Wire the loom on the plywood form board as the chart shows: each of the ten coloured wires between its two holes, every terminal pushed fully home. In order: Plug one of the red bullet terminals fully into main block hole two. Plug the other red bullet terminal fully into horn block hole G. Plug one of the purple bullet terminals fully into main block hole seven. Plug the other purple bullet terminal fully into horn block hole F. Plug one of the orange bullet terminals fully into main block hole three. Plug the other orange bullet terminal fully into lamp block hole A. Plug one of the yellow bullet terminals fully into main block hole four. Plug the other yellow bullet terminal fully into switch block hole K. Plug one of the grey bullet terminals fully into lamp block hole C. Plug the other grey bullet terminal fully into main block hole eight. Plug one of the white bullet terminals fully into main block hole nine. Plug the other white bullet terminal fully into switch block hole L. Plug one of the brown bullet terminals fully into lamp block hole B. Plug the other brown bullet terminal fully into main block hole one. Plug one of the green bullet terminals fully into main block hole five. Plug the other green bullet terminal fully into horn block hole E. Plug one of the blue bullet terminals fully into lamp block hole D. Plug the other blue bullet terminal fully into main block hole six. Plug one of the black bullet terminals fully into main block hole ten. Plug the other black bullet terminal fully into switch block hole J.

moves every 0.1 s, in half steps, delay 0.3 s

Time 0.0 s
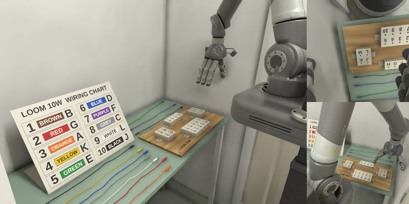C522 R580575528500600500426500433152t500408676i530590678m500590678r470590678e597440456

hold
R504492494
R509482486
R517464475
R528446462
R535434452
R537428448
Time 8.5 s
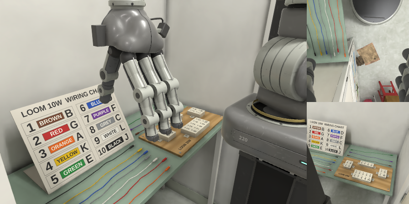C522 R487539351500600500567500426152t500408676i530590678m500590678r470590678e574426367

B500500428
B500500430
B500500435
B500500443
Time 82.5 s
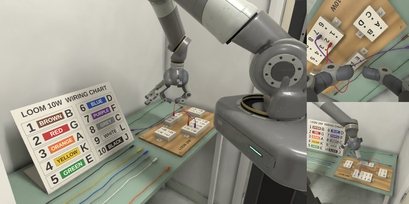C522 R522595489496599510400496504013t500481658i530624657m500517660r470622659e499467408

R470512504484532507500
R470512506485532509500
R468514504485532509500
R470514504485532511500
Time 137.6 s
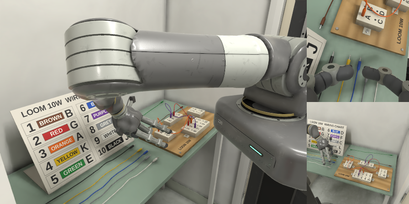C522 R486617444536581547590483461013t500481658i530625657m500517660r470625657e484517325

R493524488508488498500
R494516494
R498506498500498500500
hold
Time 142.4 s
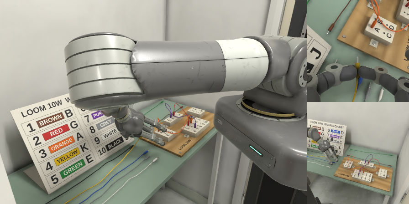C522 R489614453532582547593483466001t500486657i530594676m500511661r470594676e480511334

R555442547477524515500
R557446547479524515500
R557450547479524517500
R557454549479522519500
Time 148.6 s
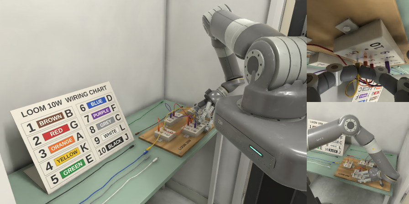C522 R555622503429567479523495403001t500487657i530596676m500511661r470596675e560504465

R500508498
R498510498i500499500
R498512498
R498512498
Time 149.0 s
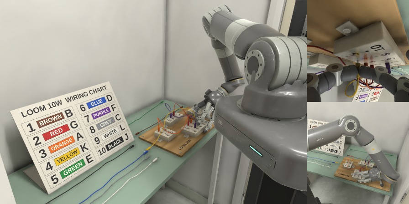C522 R555622503429567479523495403001t500487658i530595676m500512661r470595676e560505466

R498514498
R498516498
R498516498
R498514498
hold
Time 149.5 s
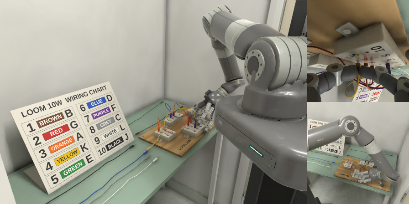C522 R555623503429567479524495403001t500487658i530594676m500512661r470595676e560505466

hold
hold
hold
hold
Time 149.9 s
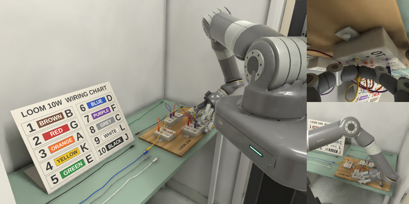C522 R555624503429567479523495403001t500487658i530595676m500511661r470595676e560506466

hold
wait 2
R500502498t500512492m500479486
R500500500t500499500m500499500
Rt500498500m500501500
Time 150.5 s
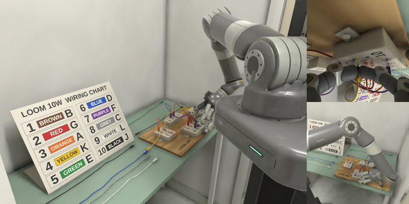C522 R555624503429567479523495403001t500487658i530595676m500511661r470595676e560506466

Rt500497500m500503500
R498496498t500496500m500505500
R494490498t500495500i500509496m500506500r500509496
R492486496i500519490m500504499r500517491
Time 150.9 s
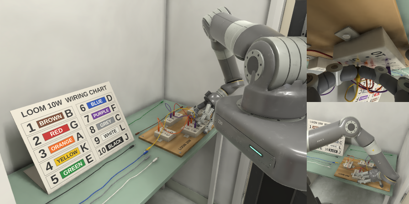C522 R555624503429567479523495403003t500486658i530595676m500512661r470595676e560506466

R492484496i500520489r500520488
R494486498i500517489r500519487
R496488498i500512491r500513490
R498494498i500508493r500509492
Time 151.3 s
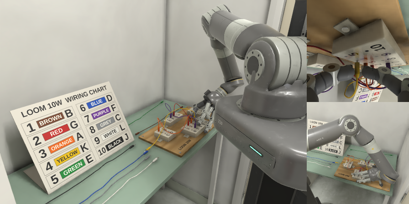C522 R553622503429567479523495403013t500481658i530610668m500517660r470609669e559504465

Ri500506495
Rr500503497
Ri500505496
Rt500504500i500503497m500496500r500502499
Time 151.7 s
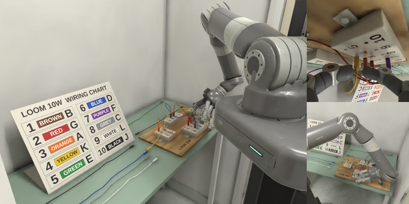C522 R553620502429567479523495403013t500481658i530621660m500517660r470622659e558502465

Rt500505500m500495500
Rm500495500
Rt500504500m500495500r500499501
Rt500499500m500495500
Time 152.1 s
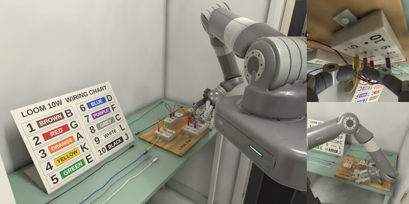C522 R553620502429567479523495403008t500483658i530624657m500515660r470626656e558502465

Rm500495500
Rt500503498i500499501m500494496r500499501
Rt500512494i500493506m500484489r500496503
Rt500518489m500475481r500492506
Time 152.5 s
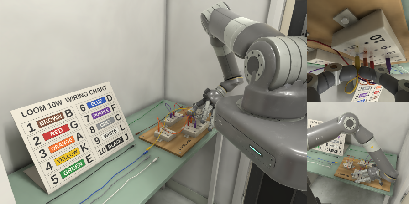C522 R553620502429567479523495403003t500484658i530625657m500510661r470625657e558502465

Rt500520488i500492506m500473479r500492507
Ri500492506m500472479r500492506
R498504498t500520487i500492506r500492506
R498508498i500492505m500471478r500492506
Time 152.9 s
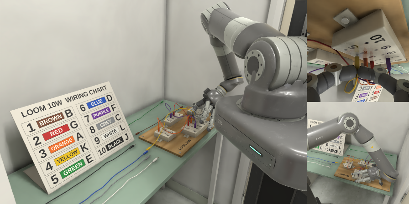C522 R553620503429567479523495403001t500485658i530618662m500510660r470618662e558502465

R498512498i500492505r500497502
R498516498i500492505
R500518498i500492505
R500520496i500492505r500499501
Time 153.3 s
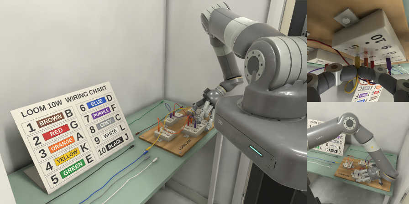C522 R552620503429567480524496403000t500487658i530608669m500510660r470608671e558502465

R502522496i500493504r500497502
R502520498
Rm500471480r500499500
hold
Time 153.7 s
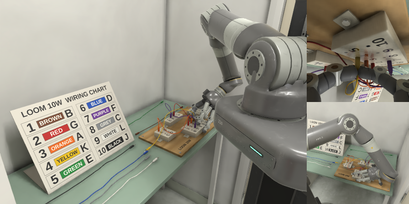C522 R552622502428567479524496403000t500487657i530599675m500509659r470607671e558504465

Rr500499500
Rr500496502
R502516498t500518489m500472481
R502510498t500513492i500507496m500479486r500502498
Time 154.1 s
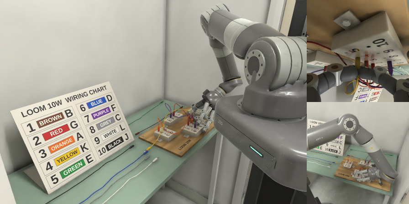C522 R552622502429567480524496403000t500487657i530597676m500509659r470605671e558504465

R500502500t500502498i500519488m500495496r500515490
R498500500t500495501i500519488m500506501r500516489
R498496498t500493501i500516489m500508501r500518487
R496468498500500496500t500493501i500513490m500508501r500511491
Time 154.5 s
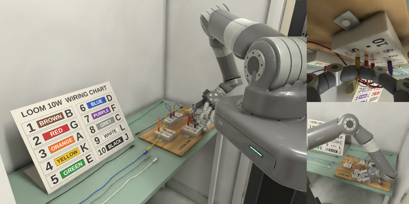C522 R552622502429567479524495403000t500487657i530604672m500510659r470606670e558503465

R492436496501500490500m500505501
R485412489501502480500t500499500m500501500
R473404478502502472500e409402445
R456410467502500468500e390404426
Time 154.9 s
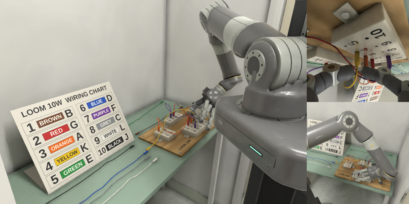C522 R551615502431569480523495403014t500480658i530623659m500518660r470623658e554496463

R442424457502498468500e393412414
R431444448502500468500e415412405
R423460441500500468500e440412400
R419480437500498468500e457424405
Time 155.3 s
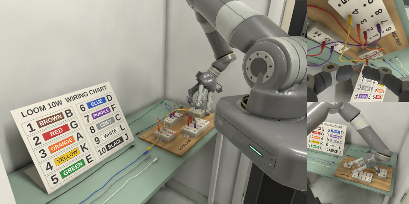C522 R543596495448583482520492402014t500480658i530625657m500517660r470624657e533475447

R417496439500498468500e455444413
R417508439500498468500e437472416
R415518437500498466500e421496415
R417530437500498466500
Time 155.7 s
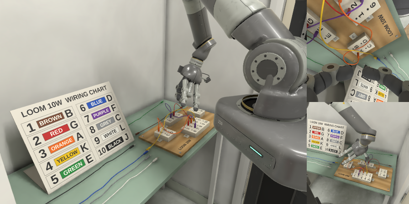C522 R527591482469594484518489402014t500481658i530625657m500517660r470624657e522459427

R421536439500498468500
R423544441500498468500
R425552444500498468500
R431560446500498468500
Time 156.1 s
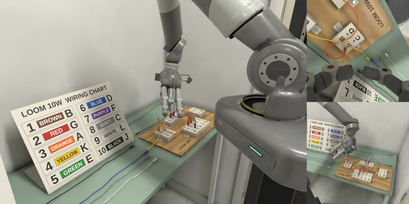C522 R509597468493598484516485402014t500481658i530625657m500517660r470624657e505461409

R437566450500498470500
R448568461500498470500
R462566470500496470500
R477558483499496476500
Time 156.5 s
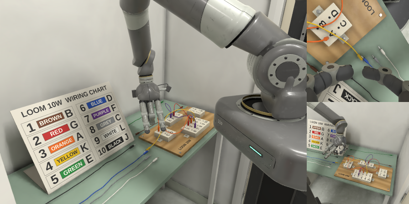C522 R495610456517597484513482403014t500481658i530625657m500517660r470624657e488475395

R490548491499498484500
R496528496498500492500
hold
R500500500
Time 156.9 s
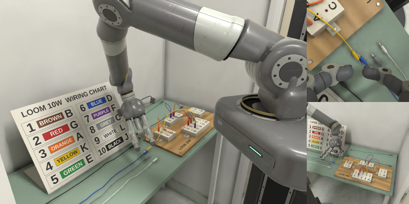C522 R489622452535592484511479403014t500481658i530625657m500517660r470624657e479492391

hold
R500498500500502500500
R502490500500514498500
R504480502500530498500
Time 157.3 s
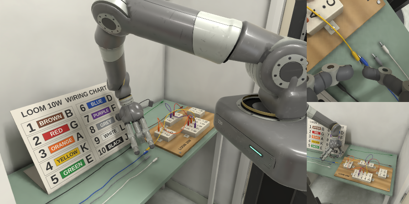C522 R489624452536592484511478403014t500481658i530625657m500517660r470624657e479494391

R506476502500538498500
R508476502500538498500
R508476502500538498500
R508476502498538496500
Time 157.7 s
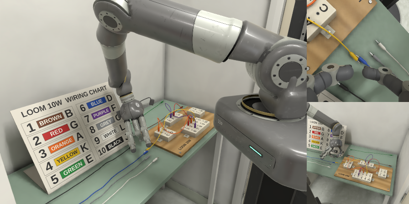C522 R490620452534591477492479403014t500481658i530625657m500517660r470624657e480492394

R508476502498538496500
R506476502498538498500
R508476500498538498500
R508476502498538498500
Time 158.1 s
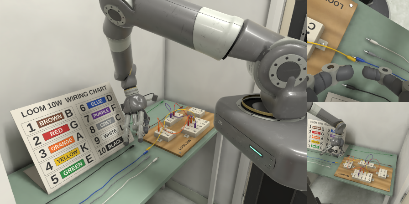C522 R491615452528591468464479409014t500481658i530625657m500517660r470624657e483489399

R508476502498536498500
R508476502498536498500
R510476503498538498500
R510476503498538498500
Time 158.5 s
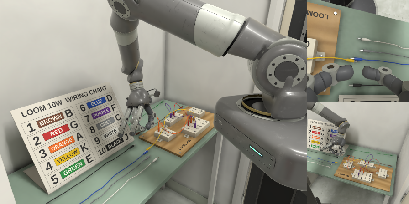C522 R493610452519590461439479423014t500481658i530625657m500517660r470624657e486484404

R510476503496538498500
R510478503496538498500
R510478503496538500500
R512476503498538500500
